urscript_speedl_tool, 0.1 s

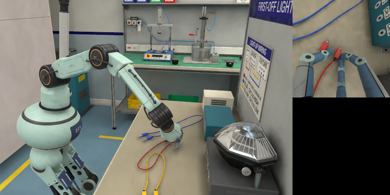R 142 590 985, 34 78 53, 83 1 -56, 18, tips 0 -34 147, 8 4 147, -7 4 147. Base. Camera 608, 0 35 94, 100 0 0

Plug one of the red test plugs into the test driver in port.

speedl(in_tool([0.000, 0.000, 0.000, 0.00, 0.00, 0.00]), a=5)
rq_move(223)
set_thumb([0.000, 0.000, 0.000])
set_index([0.000, 0.000, 0.000])
set_middle([0.000, 0.000, 0.000])
set_base([0.000, 0.000, 0.00])
